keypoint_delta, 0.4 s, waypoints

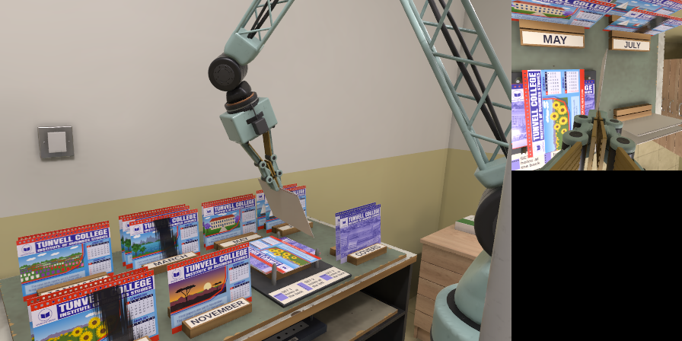R 59 242 1035, 38 90 23, 78 -44 44, 0. Camera 498, 0 20 98, 100 -2 0

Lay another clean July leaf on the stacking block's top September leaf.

R504548452500498513496497518
